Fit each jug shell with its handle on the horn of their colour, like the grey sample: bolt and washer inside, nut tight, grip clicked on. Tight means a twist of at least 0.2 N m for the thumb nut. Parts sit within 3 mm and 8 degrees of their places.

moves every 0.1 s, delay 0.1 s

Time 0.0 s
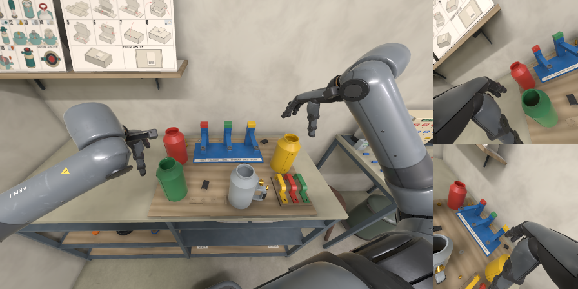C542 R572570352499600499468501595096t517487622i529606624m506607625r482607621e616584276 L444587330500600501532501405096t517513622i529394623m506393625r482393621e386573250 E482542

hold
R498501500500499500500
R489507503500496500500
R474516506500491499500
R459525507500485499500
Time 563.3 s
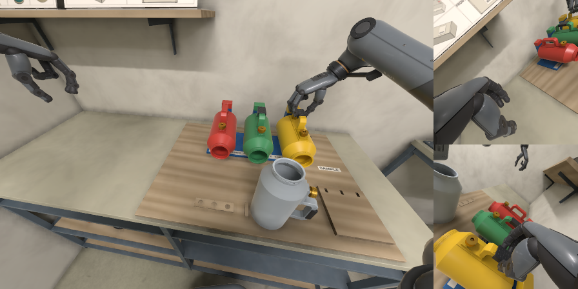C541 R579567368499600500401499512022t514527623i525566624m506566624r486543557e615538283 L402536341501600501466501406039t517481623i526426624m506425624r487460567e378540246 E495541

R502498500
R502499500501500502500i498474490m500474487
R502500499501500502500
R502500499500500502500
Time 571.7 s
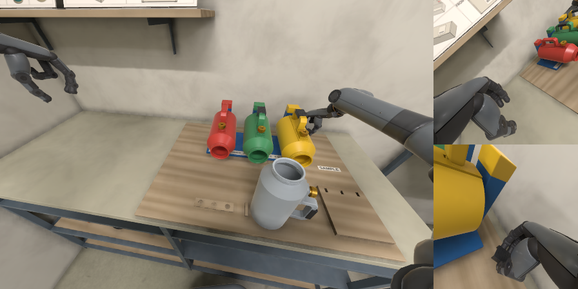C541 R611602395501600499459501591024t517526623i525566625m506566624r487542557e615546285 L402536340501600501466501406039t517481623i526426624m506425624r487460567e378540245 E495541

R481452497499495499500e498484500
R481451497499495499500e496484501
R480451497499494498500e494484503
R478454497499494498500
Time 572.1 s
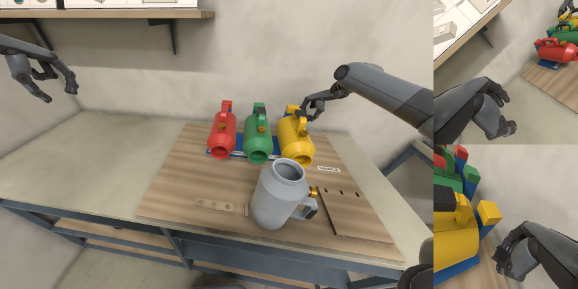C541 R603581394503600499452502588024t517526623i525566625m506566624r486543556e614539285 L402536340501600501466501406039t517481623i526426624m506425624r487460567e378540246 E495541

R474458496499493498500
R467467495499491498500
R459476495499489498500
R453485494499487497500
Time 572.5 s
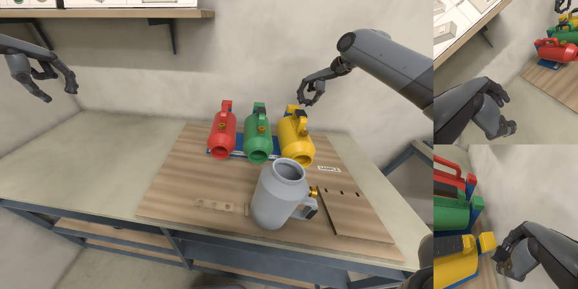C541 R590565392506600498442505581024t517526623i525566625m506566624r486543556e610535288 L402536340501600501466501406039t517481623i526426624m506425624r487460567e378540246 E495541

R449490493498486496500
R448493493497485496500e485493513
R447493493498485497500
R447494493498486497500
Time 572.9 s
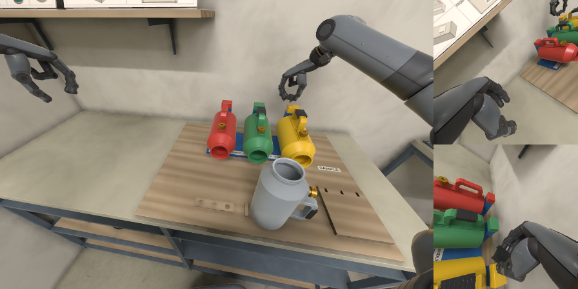C541 R569560389512599498427511567024t517526623i525566625m506566624r486543556e605533293 L402536340501600501466501406039t517481623i526426624m506425624r487460567e378540245 E495541

R448495492497486497500
R448494493497486497500
R448495493497486497500
R447495493497486497500e469493517
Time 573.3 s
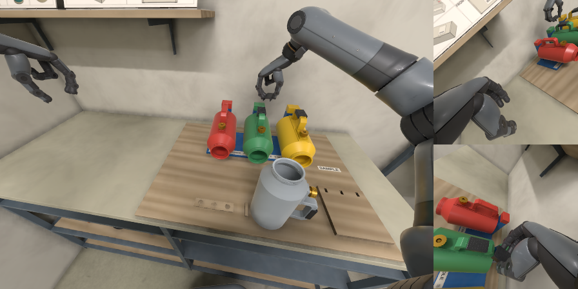C541 R546558385518598497415517550024t517526623i525566625m506566624r486543556e594532301 L402536340501600501466501406039t517481623i526426624m506425624r487460567e378540245 E495541

R447496493496485497500e465493516
R447497492496486497500e461494518
R448498493496486497500e459495514
R453501494497487497500
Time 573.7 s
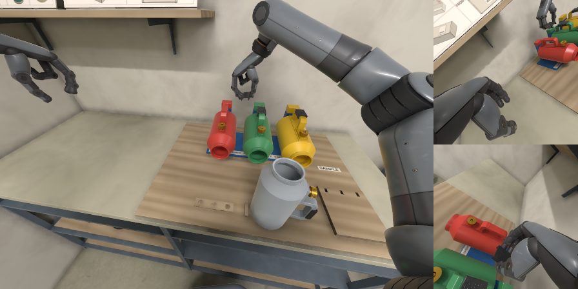C541 R524556382523597496407523529024t517526623i525566625m506566624r486543556e578529308 L402536340501600501466501406039t517481623i526426624m506425624r487460567e378540245 E495541

R459503494497489497500
R470508495498492498500
R482511497499495499500
R493510499
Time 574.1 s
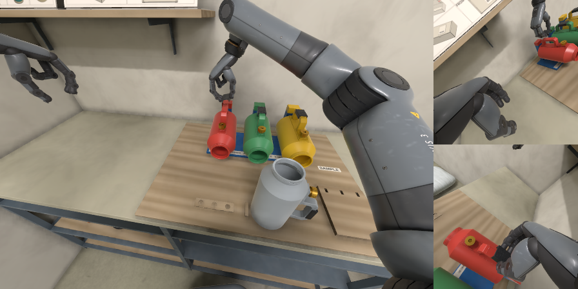C541 R508558379528596496405528514024t517526623i525566625m506566624r486543556e566530311 L402536340501600501466501406039t517481623i526426624m506425624r487460567e379540245 E495541

R499507500
R501504500 L501500500
hold
hold
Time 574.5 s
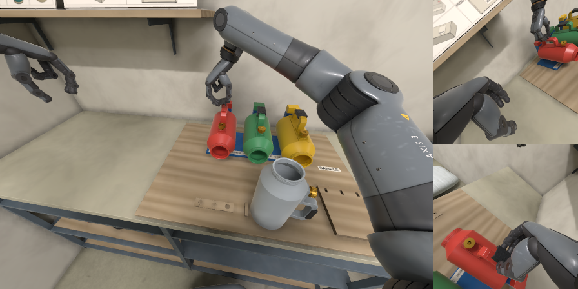C541 R507561379528596496405528513024t517526623i525566625m506566624r486543556e566531311 L402536341501600501466501406039t517481623i526426624m506425624r487460567e378540246 E495541

hold
R500501500499498500500
R501503499499497501500
R500506498500497501500
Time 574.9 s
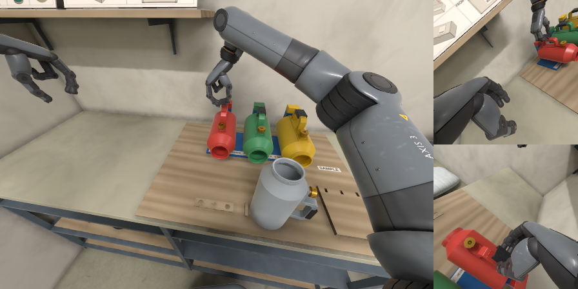C541 R507562379527596496405528511024t517526623i525566625m506566624r486543556e566531311 L402536341501600501466501406039t517481623i526426624m506425624r487460567e378540246 E495541

R501507498500497500500
R502506499 L500499499
R502504500t501514496
R503502500
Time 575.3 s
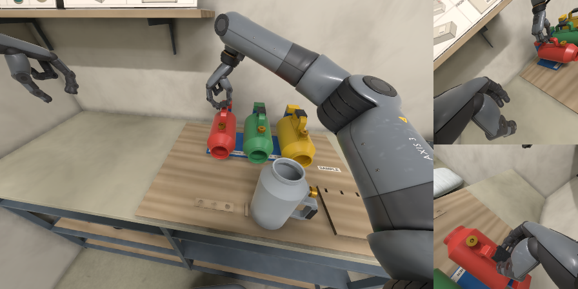C541 R508564379528596496404528508024t517526623i525566625m506566624r486543556e567533311 L402536340501600501466501406039t517481623i526426624m506425624r487460567e378540245 E495541

R504501499500500502500 L500500500
R505501499501500507500
R506501499501500512500
R506502499502500516500
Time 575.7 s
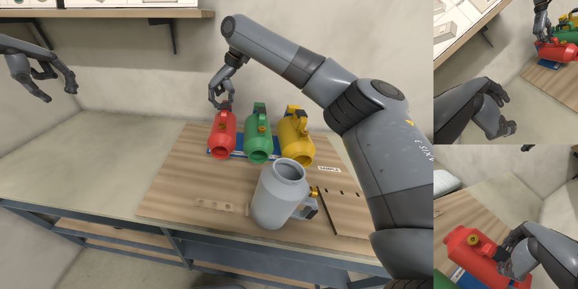C541 R509565379518598497402518508024t517526623i525566625m506566624r486543556e574535310 L402536340501600501466501406039t517481623i526426624m506425624r487460567e378540245 E495541

R505503499502500516500e528511494
R504504499501500512500 L501500500
R501504500501500507500 L500500500
hold
